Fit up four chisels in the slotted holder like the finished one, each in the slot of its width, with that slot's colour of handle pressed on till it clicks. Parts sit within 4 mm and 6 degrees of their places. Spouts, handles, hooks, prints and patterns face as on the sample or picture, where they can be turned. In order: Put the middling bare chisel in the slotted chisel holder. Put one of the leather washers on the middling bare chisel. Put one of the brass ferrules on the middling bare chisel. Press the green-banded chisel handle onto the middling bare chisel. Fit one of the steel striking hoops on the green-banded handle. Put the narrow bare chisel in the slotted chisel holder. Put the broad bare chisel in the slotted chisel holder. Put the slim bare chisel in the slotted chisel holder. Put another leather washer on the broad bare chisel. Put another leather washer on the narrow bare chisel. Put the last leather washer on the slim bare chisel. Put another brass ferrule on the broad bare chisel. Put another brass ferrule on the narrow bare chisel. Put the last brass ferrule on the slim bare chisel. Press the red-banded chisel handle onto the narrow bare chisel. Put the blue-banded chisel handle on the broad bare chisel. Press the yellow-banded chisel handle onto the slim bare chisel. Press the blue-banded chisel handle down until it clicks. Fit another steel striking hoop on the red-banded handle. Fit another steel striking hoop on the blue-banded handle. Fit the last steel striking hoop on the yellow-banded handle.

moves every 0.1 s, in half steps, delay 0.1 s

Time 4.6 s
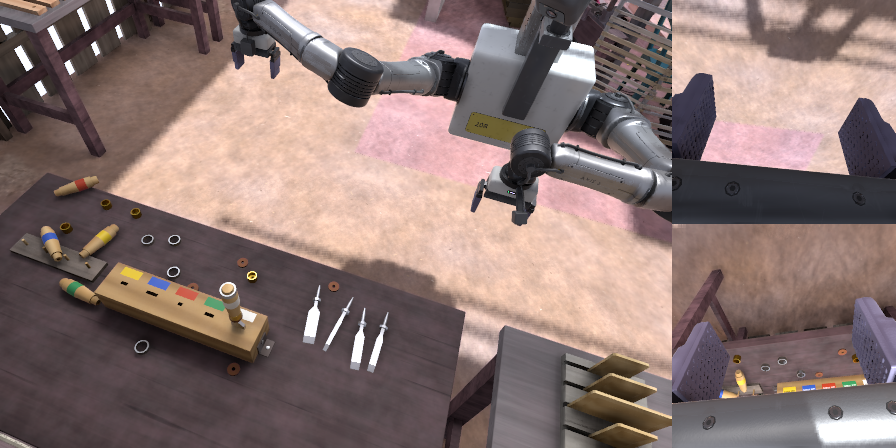C552 R455666509500600500594500467094e518634458 L602681404500600500406500533094e682645390

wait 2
R500502502502500500500
R499502506504502501500
R498504510508502501500
R500506514512504502500e503506494
R500508516516504502500e503508492
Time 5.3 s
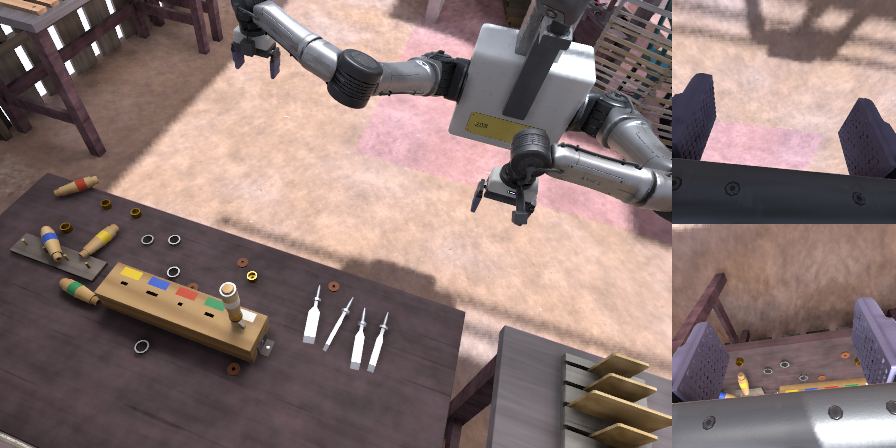C552 R455666511499600504594502466094e517635458 L602681404500600500406500533094e682645390

R499510520517504505500e504512490
R498510526519506505500e500522490
R499510530523506506500e502522488
R499508532528506504500e504522486
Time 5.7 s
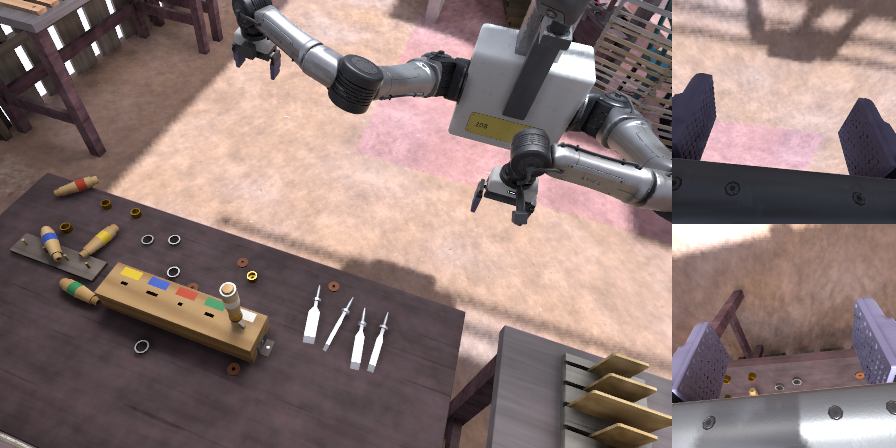C552 R455668515497599517592509463094e518639456 L602681404500600500406500533094e682645390

R500506536532506505500e504526484
R500504540533506507500e502530486
R501502543537506508500e504532484
R501498543541506508500e505540483
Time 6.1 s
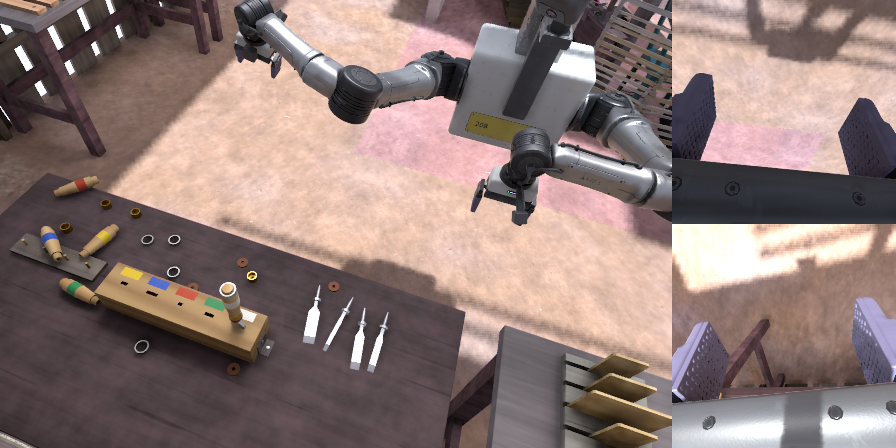C552 R455669523494592538590522463094e519644453 L602681404500600500406500533094e682645390

R503492545543504509500e505542483
R503486547545502509500e507542483
R501482547549502510500e506542485
R501476545553500510500e509550483
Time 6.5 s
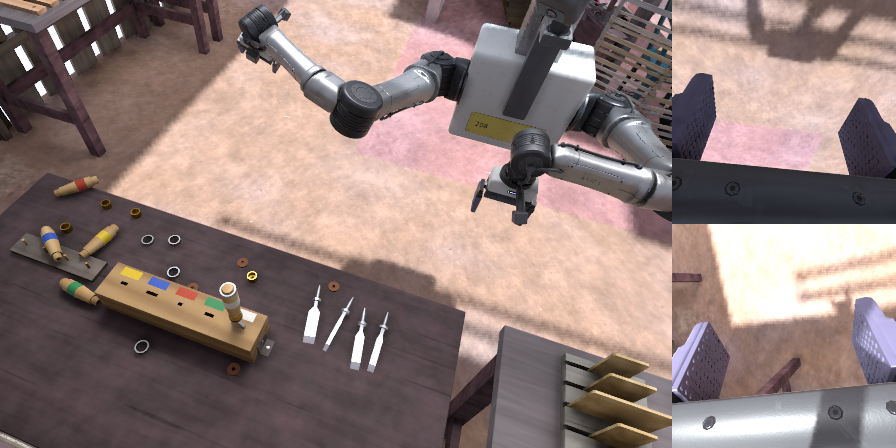C552 R455667532490576565587538470094e520653449 L602681404500600500406500533094e682645390

R502470539553496510500e508552485
R503464535555494511500e508558487
R500458528557492509500e508560489
R499454520560488507500e512560488
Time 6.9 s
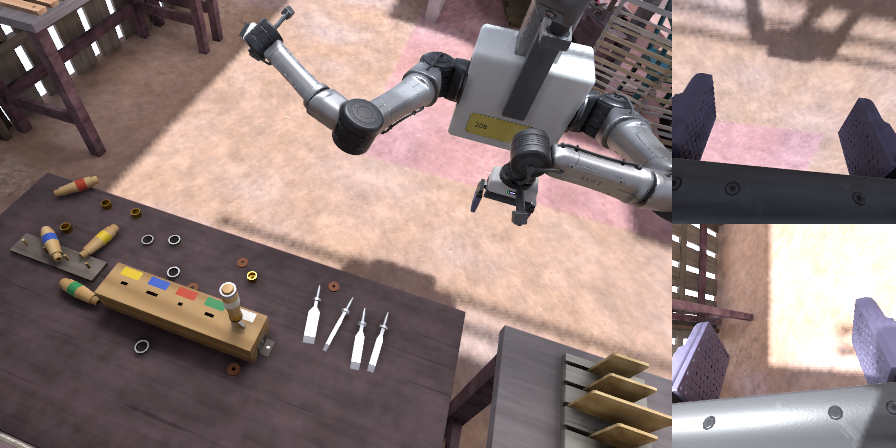C552 R456661540483545588585552489094e522664446 L602681404500600500406500533094e682646390

R496452512560486505500e511564492
R494452501560482505500e516566490
R491452491562478504500e515572496
R488456476563474500500e519576497
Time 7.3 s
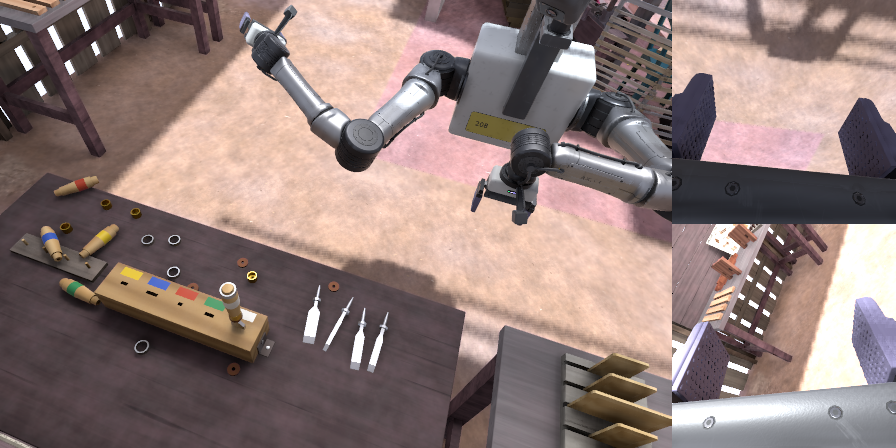C552 R455651542472504596582554522094e525677445 L602681404500600500406500533094e682646390

R485456465561472495500e520574499
R482464457562470489500e517572505
R480452456570474479500
R480426462589488463500
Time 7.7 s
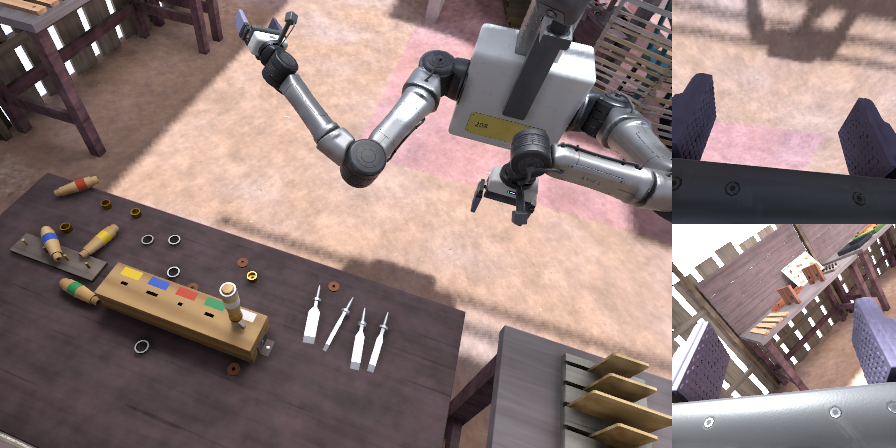C552 R451643535452466581576531557094e528692446 L602681404500600500406500533094e682645390

R481400467606508454500
R483394463615524451500e446562577
R487400451619534452500e445550579
R492414436621540454500e446542585
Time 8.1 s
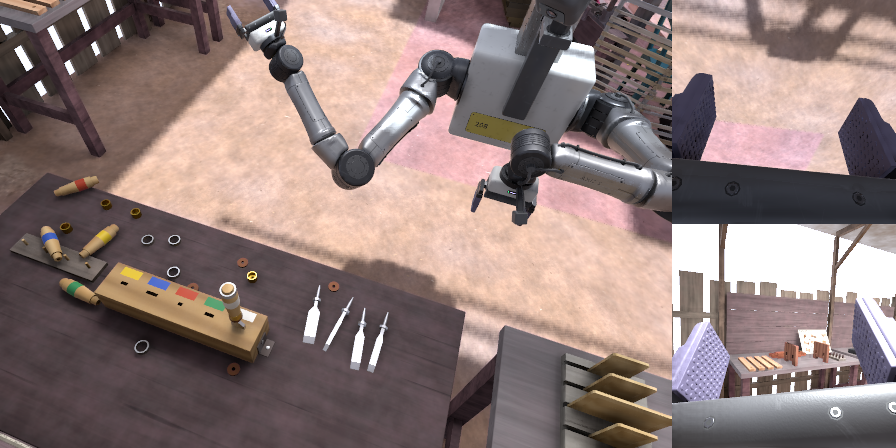C552 R448623527440436548579462549094e518704459 L602681404500600500406500533094e682645390

R491432426622546458500e449544591
R492448420626550461500e451538596
R493466418629552465500e452528600
R493484416631554468500e456522600
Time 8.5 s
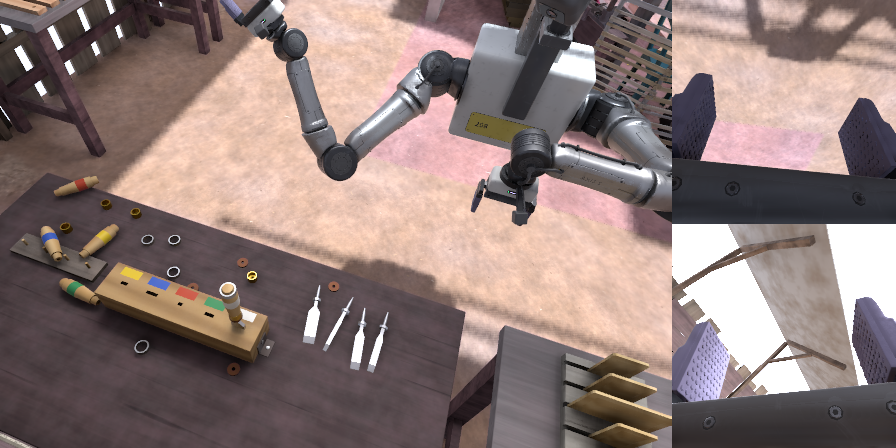C552 R446611512428431509564429472094e509712477 L602681404500600500406500533094e682645390

R493502416632556472500e460514603
R494518422634556474500e462508603
R495530430635556477500e464498602
R497542441635554479500e468490598
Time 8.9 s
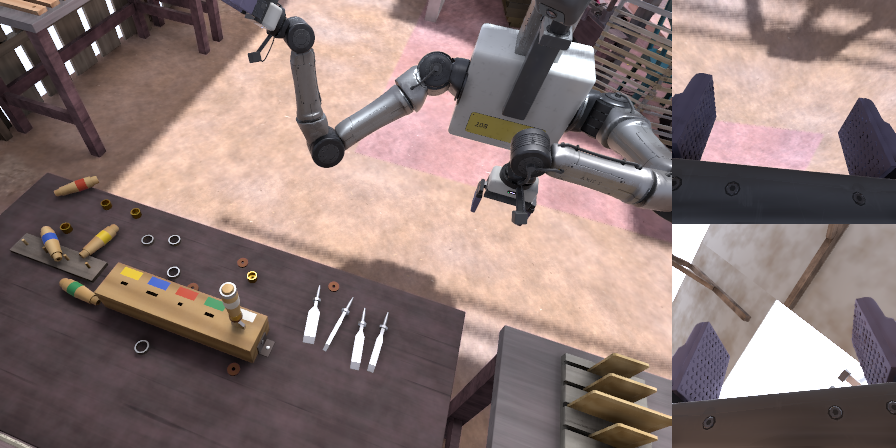C552 R445612495413452485527481405094e501713498 L602681404500600500406500533094e682645390

R501550452633552480500e471482595
R506558462631552480500e474476591
R510562473631552480500e476468587
R514562486629550478500e479460582
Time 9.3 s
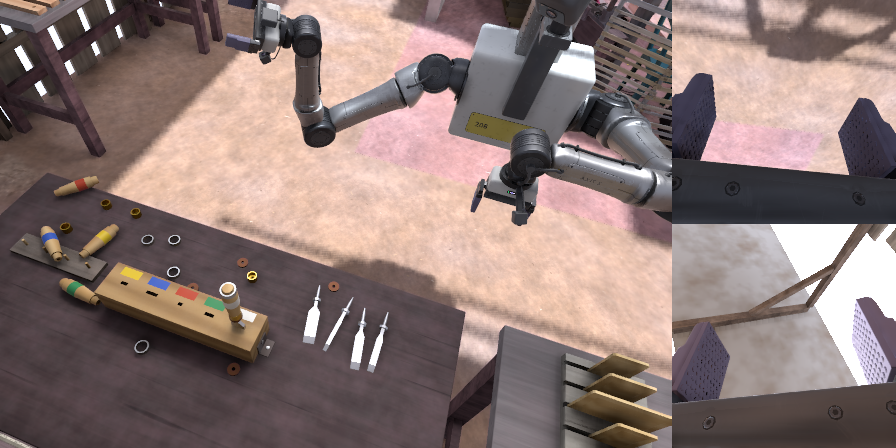C552 R445623486403480489495567426094e496709516 L602681404500600500406500533094e682645390

R522560491627548477500e480450578
R526548478609534478500e477432569
R525522445561504483500e473410555
R518498422513478484500e473396540
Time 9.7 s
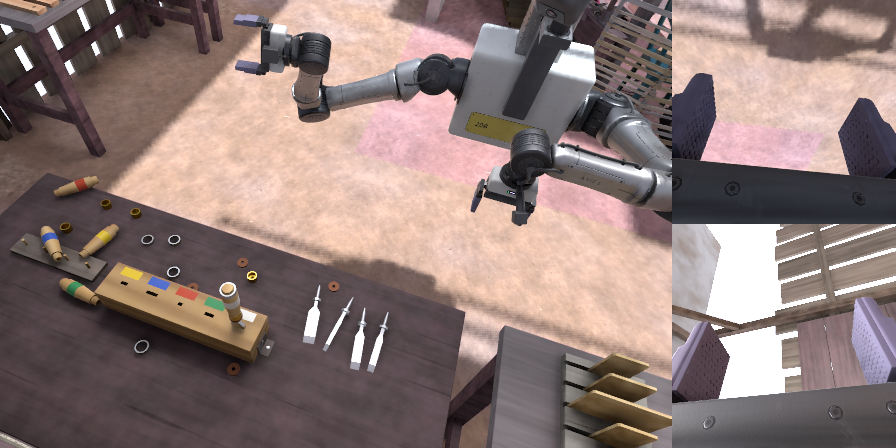C552 R450634482400496508496600500094e491696531 L602681404500600500406500533094e682645390

R512494421483468479500e480396535
R510504437474472474500e488398537
R509516455473480467500e494404538
R509528471473488465500e501410543
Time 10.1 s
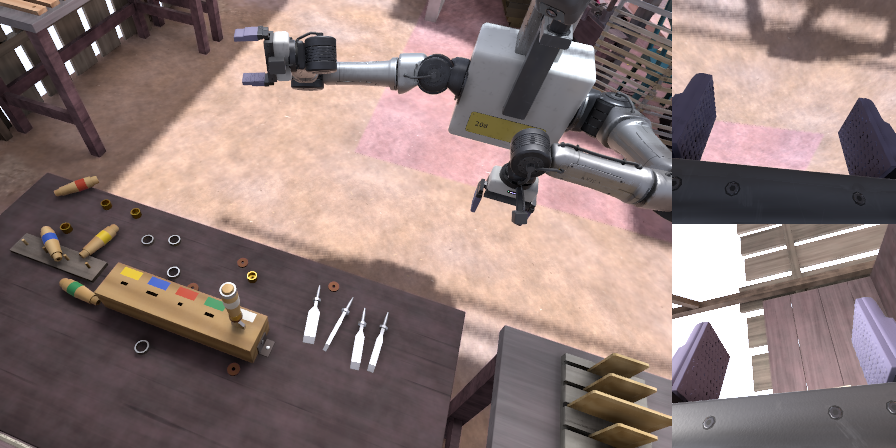C552 R452634467401511490511599493094e488675538 L602681404500600500406500533094e682645390

R510534477472492469500e509420546
R510546475473494476500e510432540
R507556479473496480500e511450536
R503560492473500480500e516452539
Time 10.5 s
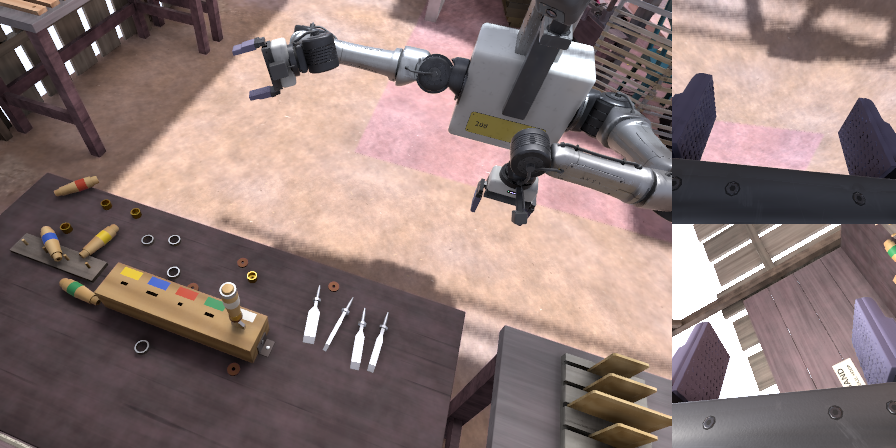C552 R454642463405527483531592477094e490661546 L602681404500600500406500533094e682645390

R499564506473504476500e518456541
R497572518476508472500e520458540
R496572528474512472500e522464542
R496574538474516472500e524468540
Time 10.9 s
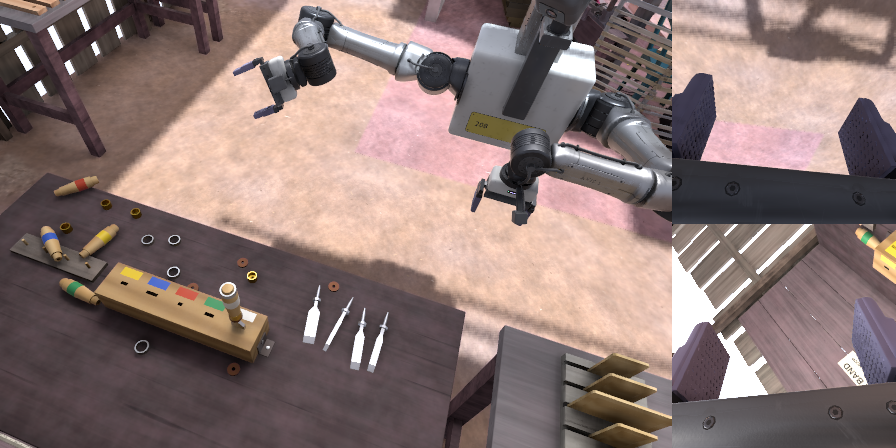C552 R454656464410539480544580459094e494653555 L602681404500600500406500533094e682645390

R497574546474520470500
R498572552474524470500
R499570557476526470500
R501568559476528472500
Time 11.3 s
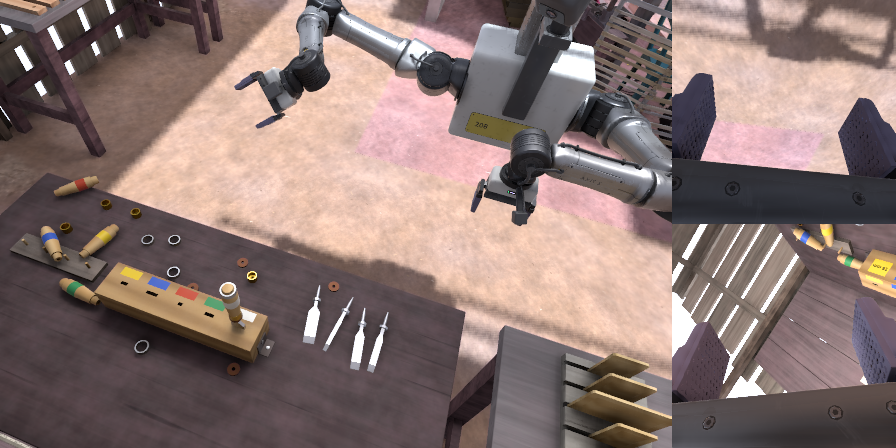C552 R453671474417554485551560438094e499647564 L602681404500600500406500533094e682645390

R503566561476530472500
R507564562476532474500
R509560562478532474500
R511556560479532477500
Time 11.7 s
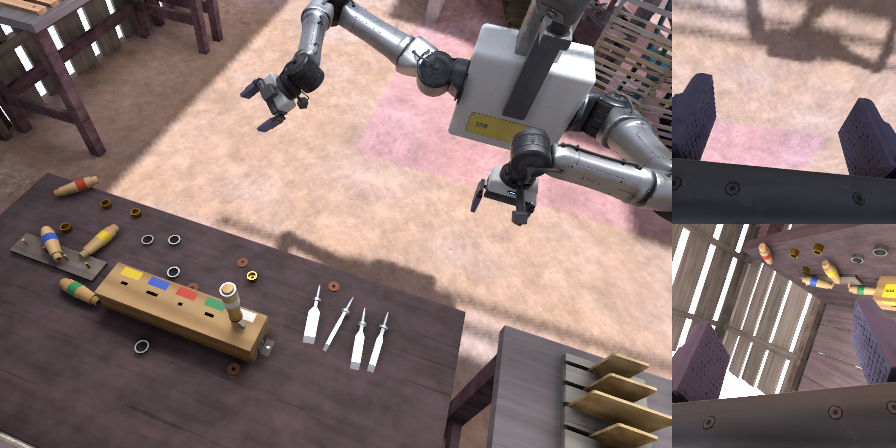C552 R454685487426567491545539419094e505644571 L602681404500600500406500533094e682645390

R511552558479532479500e523500532
R514550555481532479500
R514546551481530481500
R515540547484528483500
